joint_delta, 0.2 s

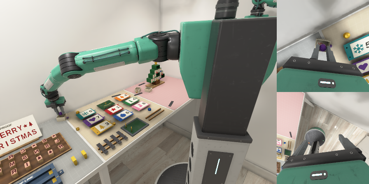R joints 129 58 -107 112 -66 98 -128, 492 -302 1245, 0 0 -100, 0 -100 0, 110. L joints 103 114 -135 53 115 -53 -48, 92 935 829, 17 7 -98, 34 -94 -1, 25. Torso joints 699. Base. Camera -631 201 1366, 88 20 -43, 20 -98 -6

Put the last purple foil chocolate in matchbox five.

L540495455479507508487498 B500500500
